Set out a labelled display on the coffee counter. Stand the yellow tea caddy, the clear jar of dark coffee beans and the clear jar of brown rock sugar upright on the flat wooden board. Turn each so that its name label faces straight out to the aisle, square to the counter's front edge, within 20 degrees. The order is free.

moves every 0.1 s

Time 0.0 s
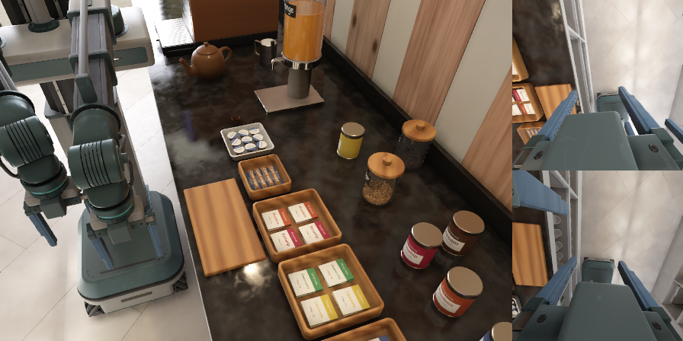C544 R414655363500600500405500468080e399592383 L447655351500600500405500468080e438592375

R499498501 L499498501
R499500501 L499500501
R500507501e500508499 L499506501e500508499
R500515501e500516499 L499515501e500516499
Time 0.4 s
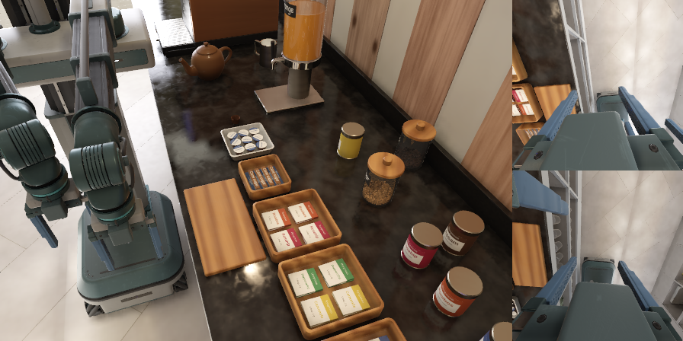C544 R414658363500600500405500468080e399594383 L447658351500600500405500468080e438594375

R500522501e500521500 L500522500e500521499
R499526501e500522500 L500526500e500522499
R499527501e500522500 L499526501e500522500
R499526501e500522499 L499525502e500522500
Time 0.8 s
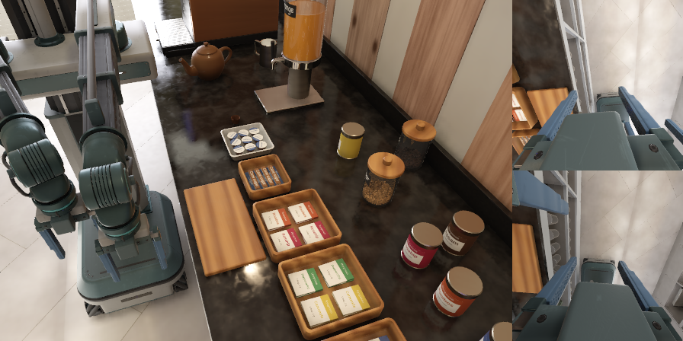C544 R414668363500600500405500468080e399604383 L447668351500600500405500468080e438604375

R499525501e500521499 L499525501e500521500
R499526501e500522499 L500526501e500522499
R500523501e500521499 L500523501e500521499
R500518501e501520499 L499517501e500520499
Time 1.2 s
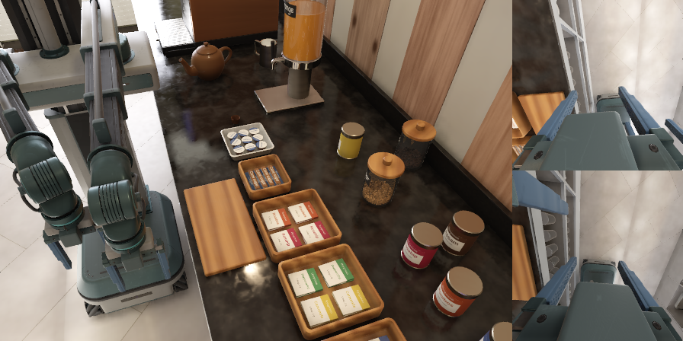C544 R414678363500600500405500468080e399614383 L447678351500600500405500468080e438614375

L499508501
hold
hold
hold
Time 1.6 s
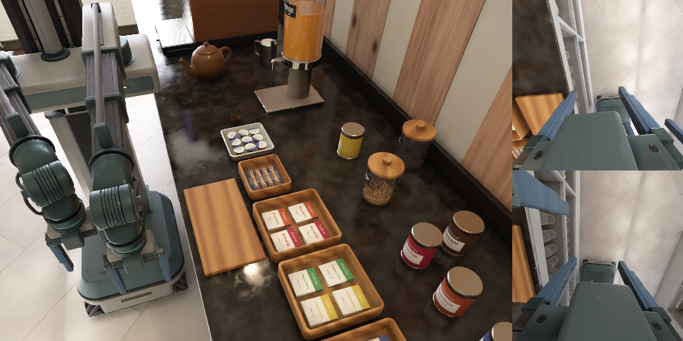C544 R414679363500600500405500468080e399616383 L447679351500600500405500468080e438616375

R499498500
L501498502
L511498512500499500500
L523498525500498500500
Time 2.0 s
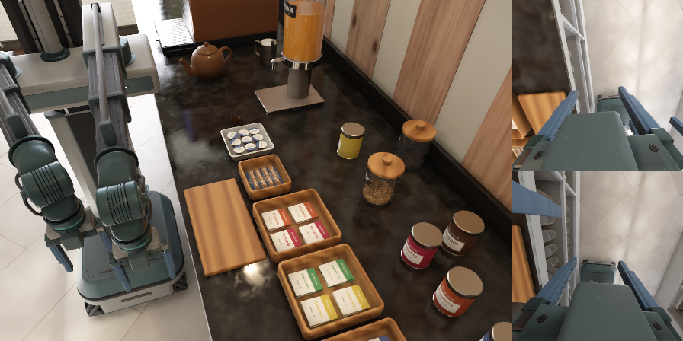C544 R413679363500600500405500468080e399616383 L451679354500600500406500467080e440616376

L534498537500497500500
L541498544500496500500
L544498547500496500500
L545498548500496499500
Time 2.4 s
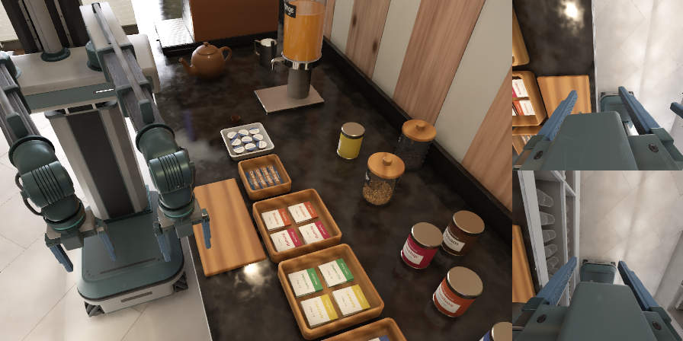C544 R413679363500600500405500469080e399616383 L469679374500600500408499462080e454616393

L544498547500496499500
L544498546500496500500
L545498547500496500500
L544498547500496499500
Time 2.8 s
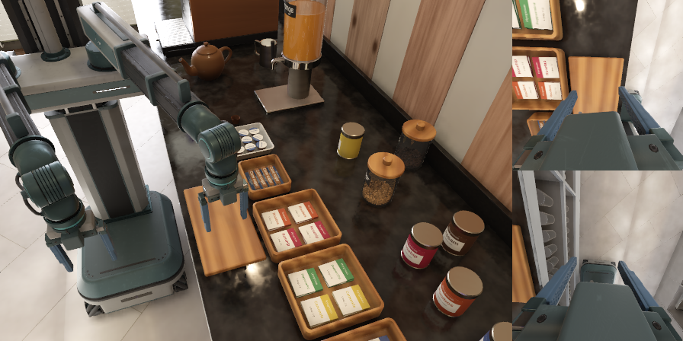C544 R414679363500600500405500468080e399616383 L488679394500600499410499456080e471616412

L543498547501496499500
L544498547501496500500
L544498547500496500500
L544498547500496499500
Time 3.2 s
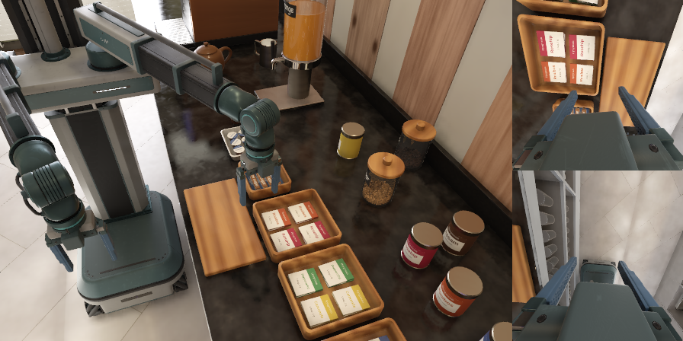C544 R414679363500600500405500468080e399616383 L508679415500600499413499451080e487616430

R499498501 L544498547501496499500
L543498546501496500500
L544498547500496500500
L544498546500497499500
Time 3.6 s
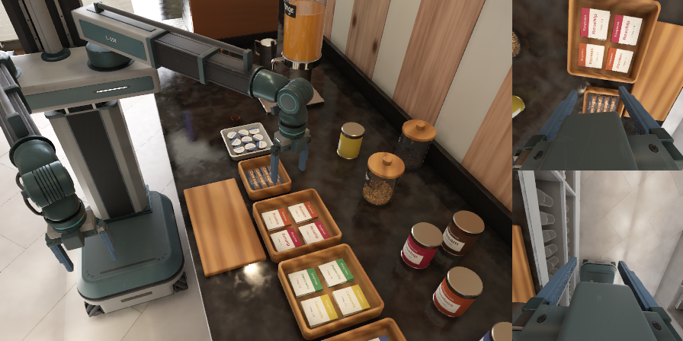C544 R414679363500600500405500468080e399616383 L528679435499600499416499446080e504616447

L544498546500497499500
L544498547500496499500
L543498547501496500500
L543498547501496500500
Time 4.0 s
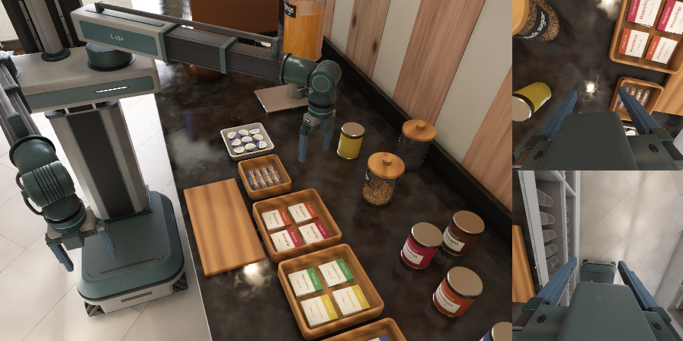C544 R414679363500600500405500468080e399616383 L547679456499600500419499441080e522616464

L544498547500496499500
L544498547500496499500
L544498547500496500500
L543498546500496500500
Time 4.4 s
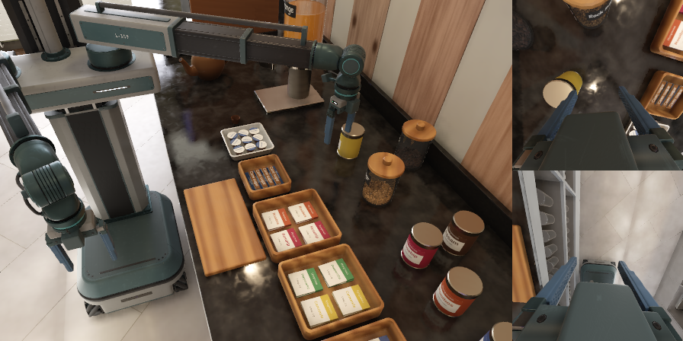C544 R414679363500600500405500468080e399616383 L567679477499600499423499436080e541616481

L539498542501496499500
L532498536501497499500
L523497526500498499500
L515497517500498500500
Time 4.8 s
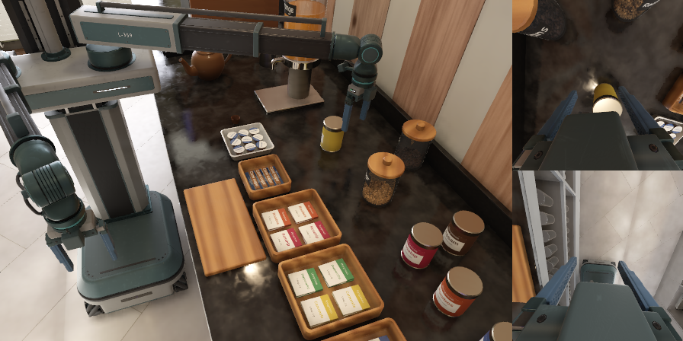C544 R414679363500600500405500468080e399616383 L580679490500600500426500433080e554616494

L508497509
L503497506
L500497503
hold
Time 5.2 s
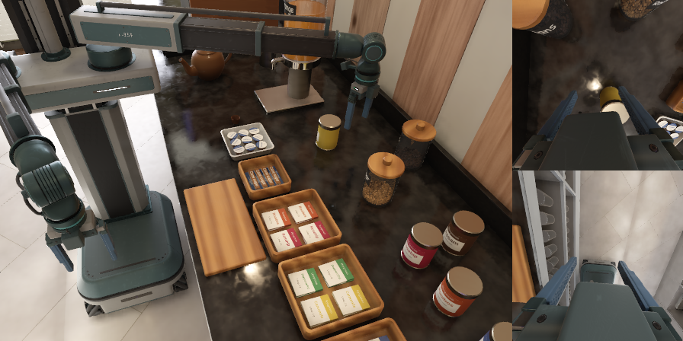C544 R414679363500600500405500468080e399616383 L582679493500600500426500432080e557616496

hold
hold
L486497505500500499500
L472497510
L464497514
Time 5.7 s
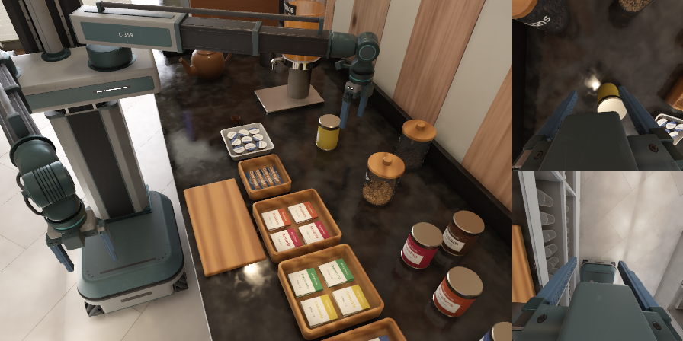C544 R414679363500600500405500468080e399616383 L576679494500600500426500432080e551616498

L463497514
L470498511
L480498508
L489498505
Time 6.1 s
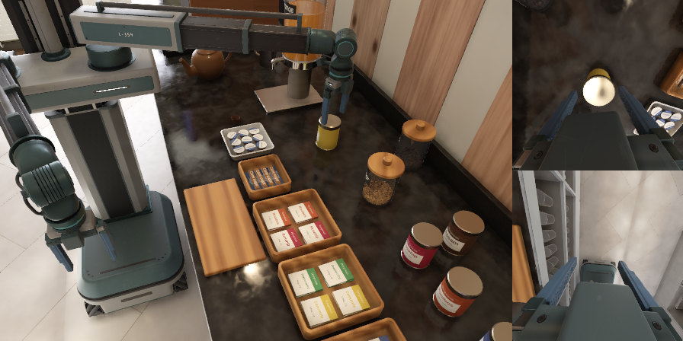C544 R414679363500600500405500469080e399616383 L564679499501600500426500432080e539616502

L494498503
hold
hold
hold
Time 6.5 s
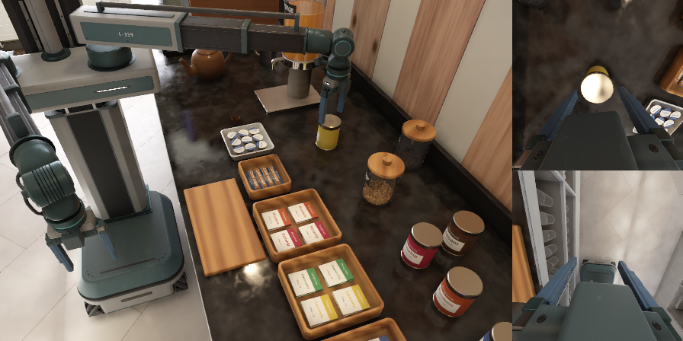C544 R414679363500600500405500468080e399616383 L563679499500600500426500432080e538616503

hold
hold
R499504501e500505500 L498503501e500505500
R499512501e500514500 L498511501e500514500
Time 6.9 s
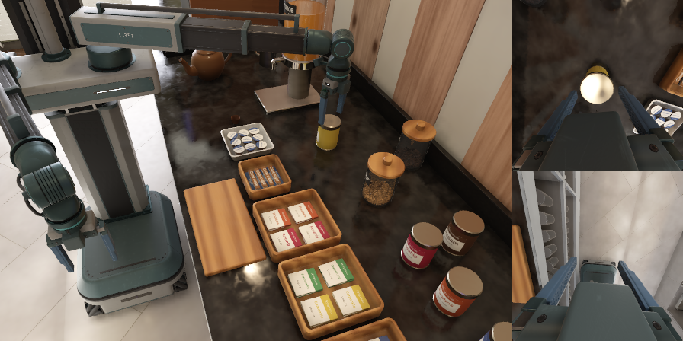C544 R414681363500600500405500468080e399617383 L563681500500600500426500432080e538617503

R499520500e500519500 L499519500e500519500
R499523500e500522500 L499522500e501522500
R498522501e500522500 L499521500e500522500
R498517501e500519501 L499516501e500519500
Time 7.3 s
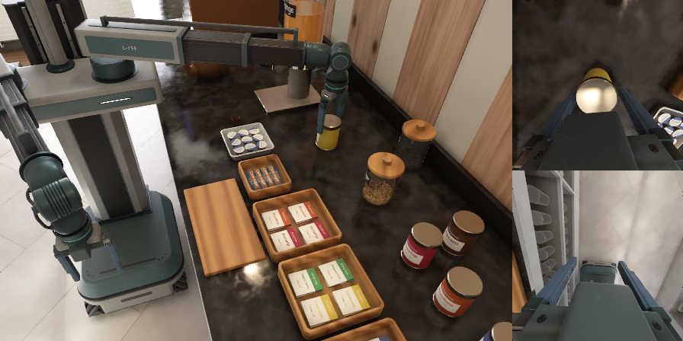C544 R414690363500600500405500468080e399626383 L563691499500600500426500432080e538626503

R499508500e500510500 L499507501e500510500
hold
hold
hold
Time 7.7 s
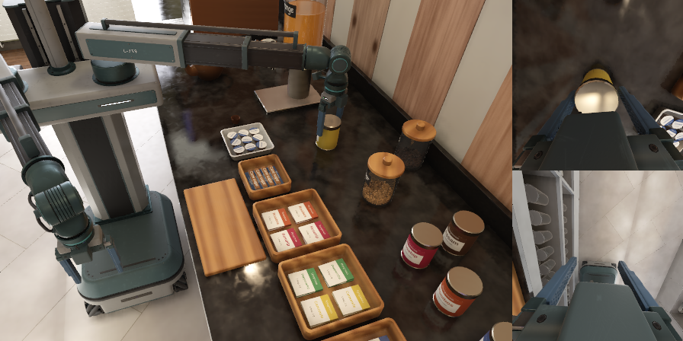C544 R414692363500600500405500468080e399629383 L563692499500600500426500432080e538629503

hold
L499498501500500500460
L499498501500500500460
L499498500500500500460
L499498500500500500460
L498498500500500500490
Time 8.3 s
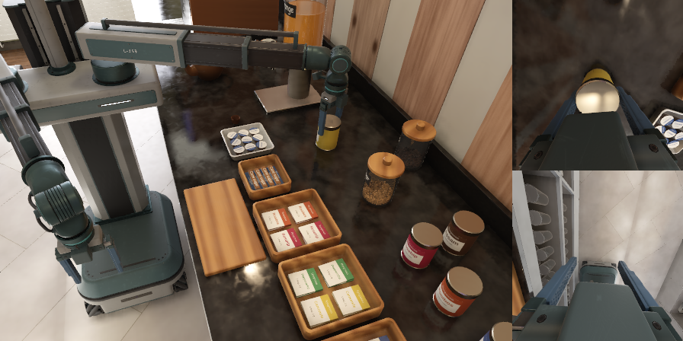C544 R414692363500600500405500468080e399629383 L563692499500600500426500432070e538629503

L498498501500500500490
L499498501500500500490
L499498501
hold
hold
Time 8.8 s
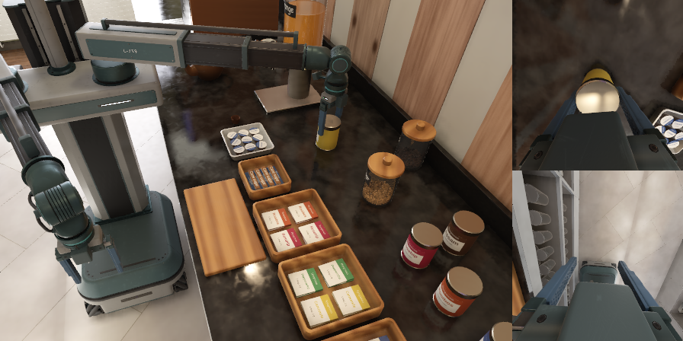C544 R414692363500600500405500468080e399629383 L563692499500600500426500432070e538629503

hold
hold
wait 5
R499495501e500496501 L499494501e500496500
R499487501e500489501 L499487501e500489500
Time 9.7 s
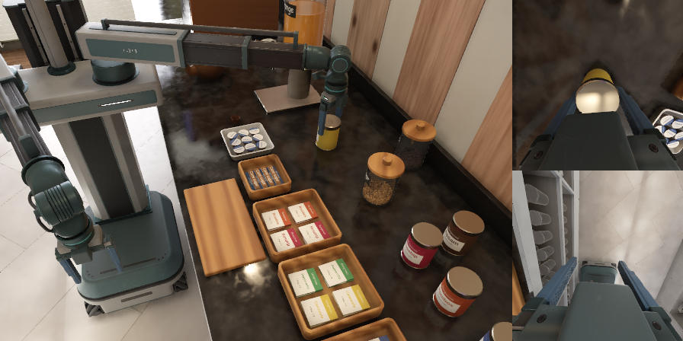C544 R414691363500600500405500468080e399628383 L563691500500600500426500432070e538628503

R498479501e500482501 L498478500e500482500
R498473501e500478500 L498472500e499478500
R498471501e500478500 L499469500e500478500
R499472500e500478500 L499470501e500478500
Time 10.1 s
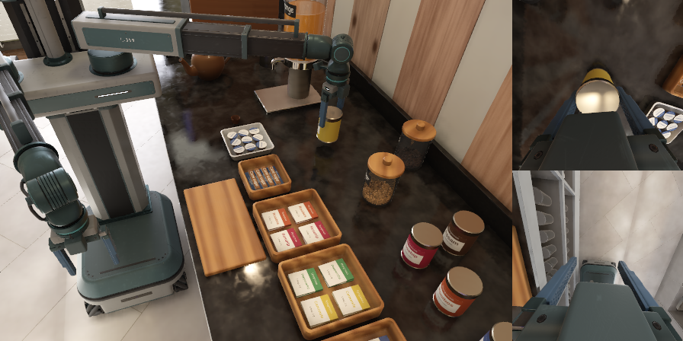C544 R414682363500600500405500468080e399619383 L563682499500600500426500432070e538619503

R499475500e501479500 L499474501e500479501
R499482501e500484500 L499481501e500484500
hold
hold
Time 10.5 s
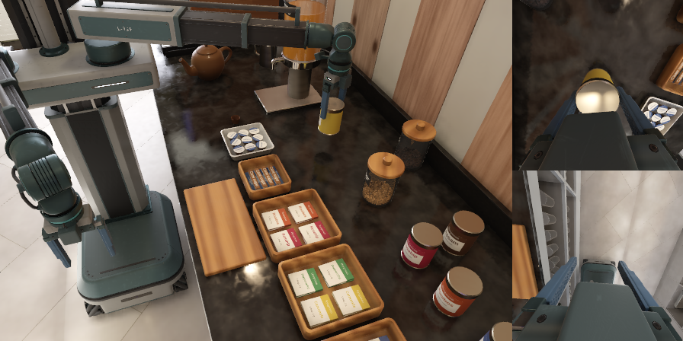C544 R414675363500600500405500468080e399612383 L563675500500600500426500432070e538612503

hold
hold
hold
L486497489500497500500
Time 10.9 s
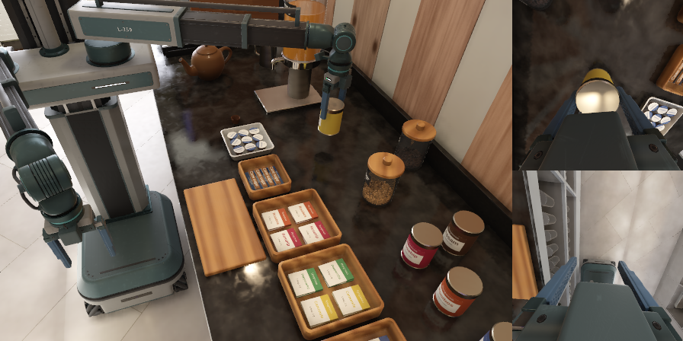C544 R414675363500600500405500468080e399612383 L562676499500600500427500432070e538612503

L474497476499493500500
R498499500 L463497465500490499500
L456497459500488500500
L453497456500487500500
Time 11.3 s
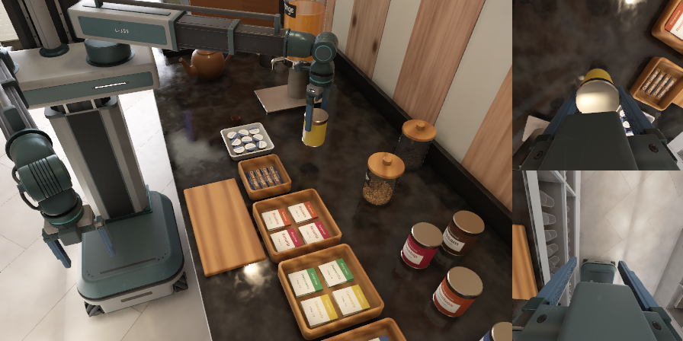C544 R414675363500600500405500468080e399612383 L546676482501600500439501421070e524612491

L454498456499487500500
L454498457499487500500
L454498456500487501500
L453498455500487501500
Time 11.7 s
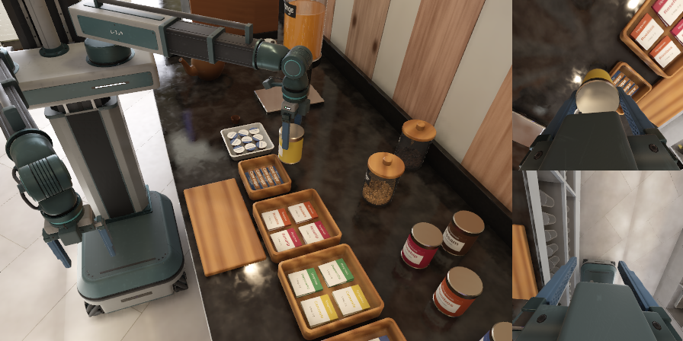C544 R414675363500600500405500468080e399612383 L526675463500600501456501410070e505612475

L453498455499487500500
L453498456499487500500
L454498456500487500500
L454498456500487500500
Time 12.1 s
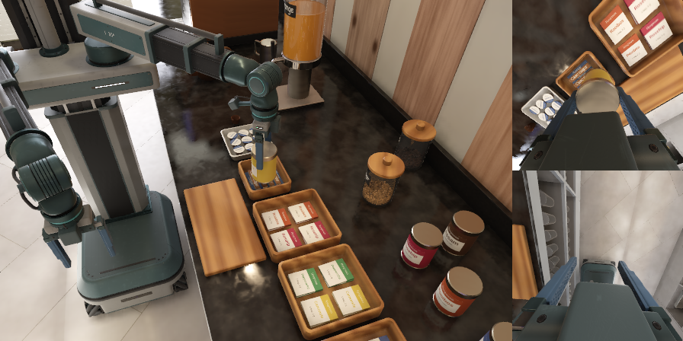C544 R414675363500600500405500468080e399612383 L506675443501600501474501403070e487612458

L454498457499487500500
L453498456499487500500
L454498457500487501500
L459498460500488501500
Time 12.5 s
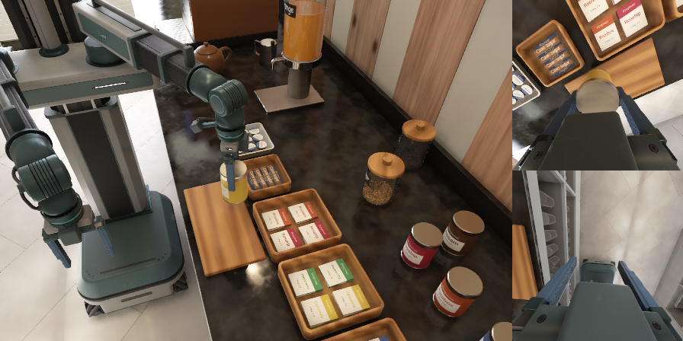C544 R414675363500600500405500468080e399612383 L487675423500600501494501400070e471612442

L465498466499490500500
L474498476499493500500
L482498485499495500500
L490498492
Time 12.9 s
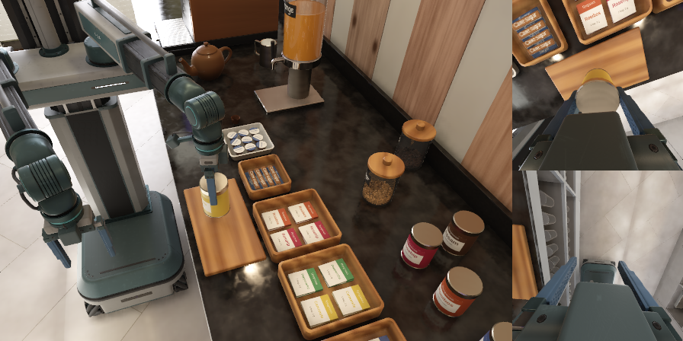C544 R414675363500600500405500468080e399612383 L477675413501600500504500400070e461612433

L495498496500499500500
hold
hold
hold
hold
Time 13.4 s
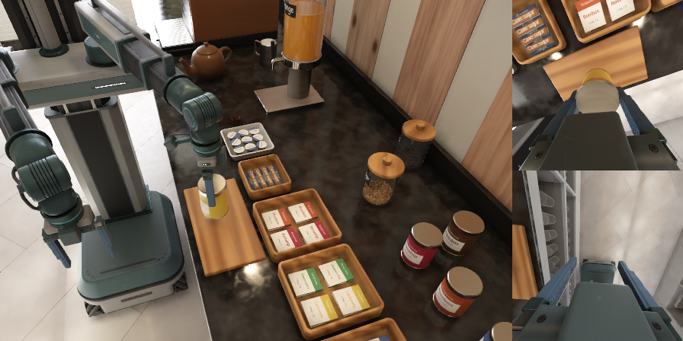C544 R414675363500600500405500468080e399612383 L476675412500600500505500400070e460612432

hold
L498498502
hold
hold
hold
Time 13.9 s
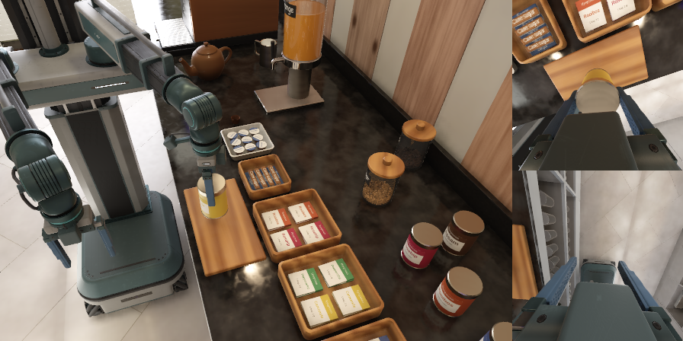C544 R414675363500600500405500468080e399612383 L476675413500600500505500400070e460612432

R499501501 L499500501
R499508501e500509500 L499507501e501509499
R499516501e500517500 L499515501e501517499
R499522500e500521500 L499521500e501521499
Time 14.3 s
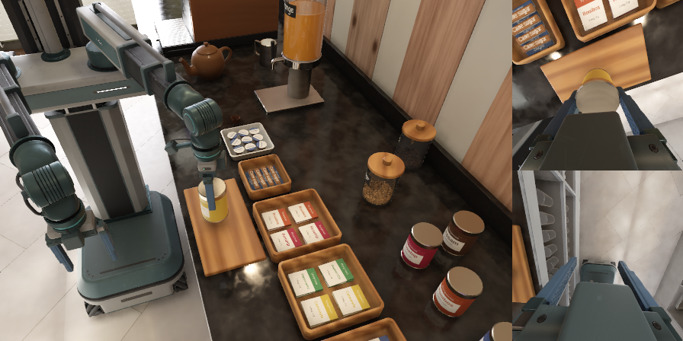C544 R414681363500600500405500468080e399616383 L476681413500600500505500400070e460616432

R499523500e500522500 L499522500e501522499
R499520501e500522500 L499520501e501522499
R499514501e500516500 L499513501e501516500
L499504501
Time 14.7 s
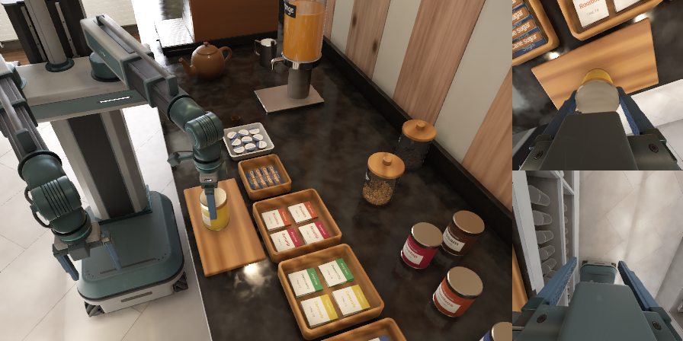C544 R413688363500600500405500468080e399625383 L476688413501600500504500400070e460625432

hold
hold
hold
R499499501 L499499500500500500510
hold
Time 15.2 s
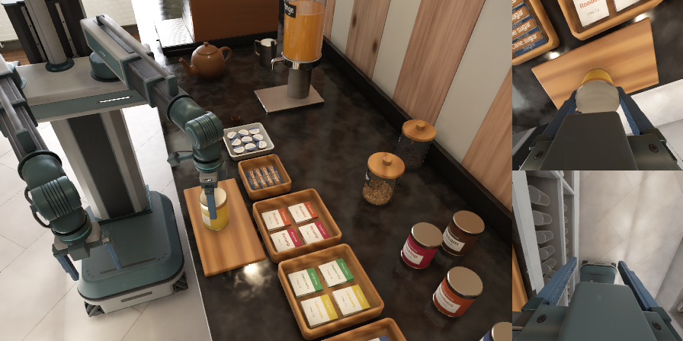C544 R414688363500600500405500468080e399625383 L476688413500600500505500400070e460625432

hold
hold
hold
L499498502
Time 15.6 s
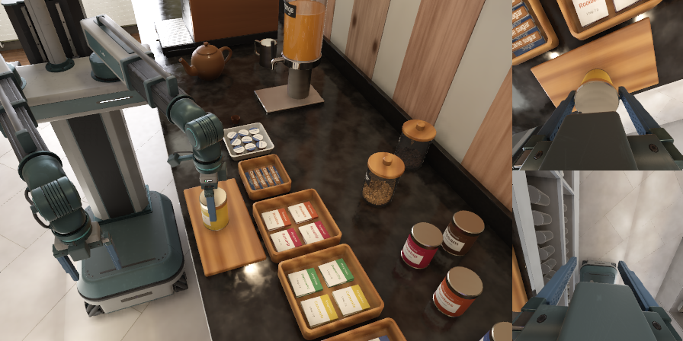C544 R414688363500600500405500468080e399626383 L476688412500600500505500400080e460626432

hold
hold
hold
R499495501e500497500 L499495500e500497499
R499489501e500490500 L499488500e500490499
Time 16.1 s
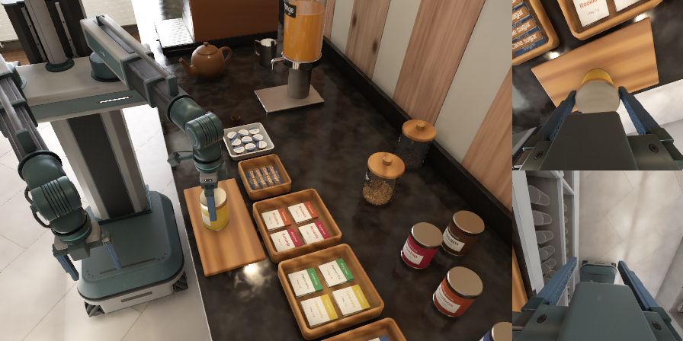C544 R414688363500600500405500468080e399625383 L476688413500600500505500400080e460625432

R499480501e500483500 L499480501e500483500
R499474501e500478500 L499474501e500478500
R499470501e500478499 L499470501e500478500
R499470500e500478499 L499470501e500478500
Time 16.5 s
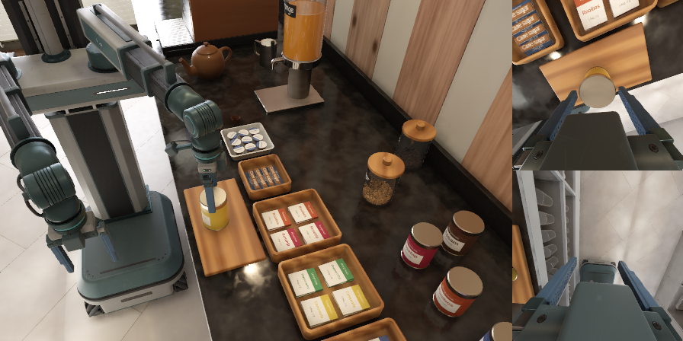C544 R414679363500600500405500468080e399616383 L476679413500600500505500400080e460616432

R499470500e500478499 L499470501e500478500
R499470501e500478500 L499470501e501478500
R499474501e500479500 L499474501e501479499
R500481501e500483500 L499481501e501483499
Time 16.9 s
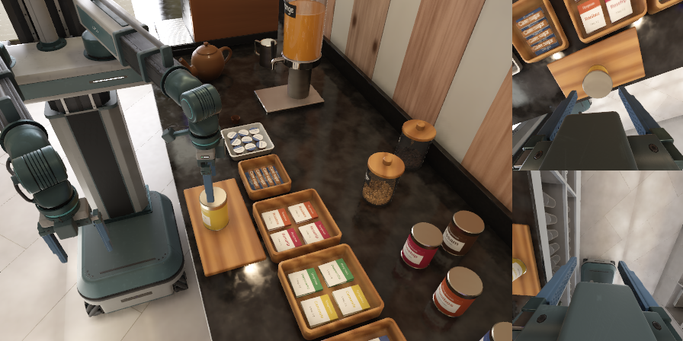C544 R413669363500600500405500468080e399606383 L476669413500600500505500400080e460606432

hold
L500498500
hold
hold
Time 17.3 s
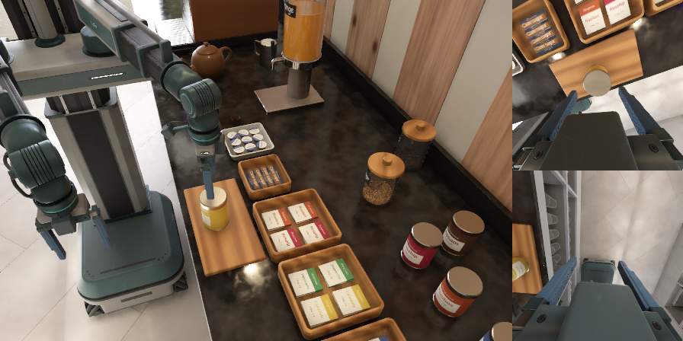C544 R414667363500600500405500468080e399604383 L476667413500600500505500400080e460604432

hold
L514498505500501500474
L532498509500503499500
L546498512500504499500
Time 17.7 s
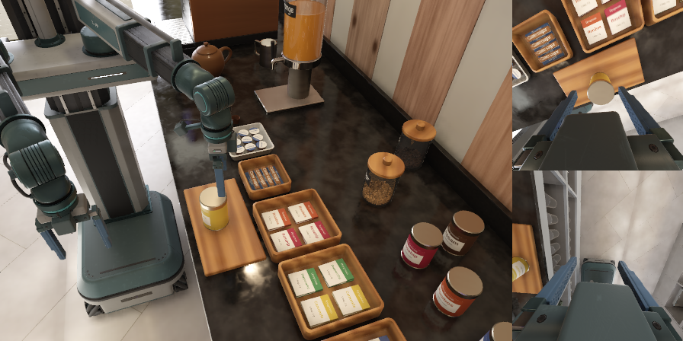C544 R414667363500600500405500468080e399604383 L486667415501600500502500400080e466604433

L556498514500505498500
L560498515500506498500
L560498515500506498500
L559498515500506498500
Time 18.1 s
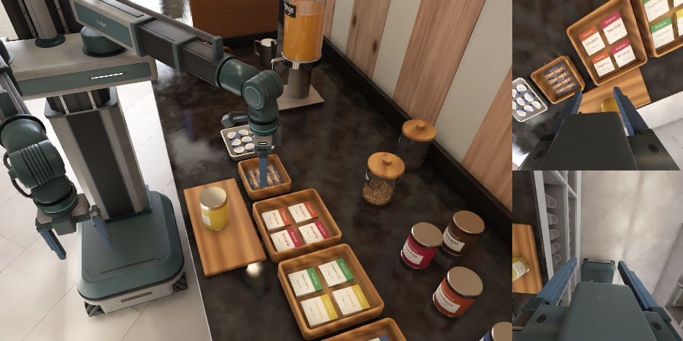C544 R414667363500600500405500468080e399604383 L512667421503600500493500400054e488604437

L559498515500506498500
L559498515499505498500
L559498515499505498500
L559498515500506497500
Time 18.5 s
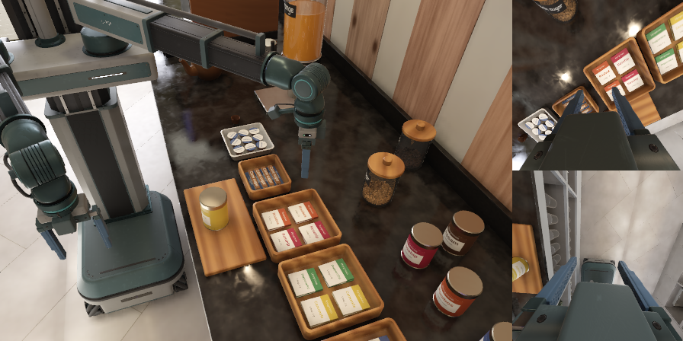C544 R414667363500600500405500468080e399604383 L539667428505600499484499401054e512604442

L559498515500506497500
L559497515500506498500
L560497515500506498500
L560497515500506498500
